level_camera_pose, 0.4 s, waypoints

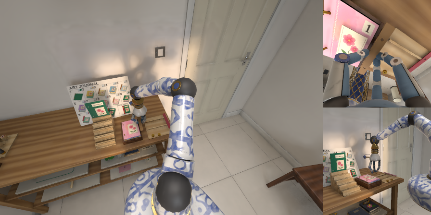R -140 697 576, 0 100 0, 95 0 30, 12, tips 0 -29 146, 6 2 147, -5 2 148. Base. Camera 1601, 0 70 71, 100 0 0
R465674394500600500595500530012t500500500i500500500m500500500 B500500500

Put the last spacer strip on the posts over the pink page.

R446674387500600500595500530011t500508497i487493492m513493492
